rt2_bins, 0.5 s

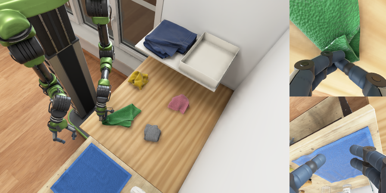R 376 -363 231, 40 -11 -91, 33 94 4, 37, tips 0 -27 146, 12 27 146, -12 27 146. L 346 -102 38, 3 -4 -100, 43 -90 5, 0, tips 0 4 145, 12 2 144, -12 -7 148. Base. Camera 870 -376 1241, -30 43 -85, 77 64 5

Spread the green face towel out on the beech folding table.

0 128 128 128 128 128 128 180 128 128 128 128 128 128 128 128 128 128 128 128 128 128 128 182 128 161 138 128 101 135 128 98 135 128 128 128
